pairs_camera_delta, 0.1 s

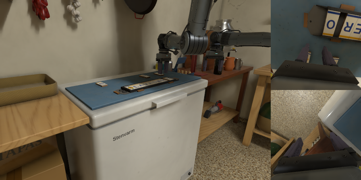R 527 -144 1093, 0 95 32, -100 -1 2, 94. L 186 -124 1072, 0 95 31, -80 19 -57, 45. Base. Camera 271, 0 -95 -31

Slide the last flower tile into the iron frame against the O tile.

R: position x=+0 y=+0 z=+0 rotation rx=-0.1 ry=+0.0 rz=+0.0 | L: position x=-10 y=-14 z=+41 rotation rx=+0.5 ry=+0.9 rz=+0.3 | base forward=+0 left=+0 turn_left=+0.0
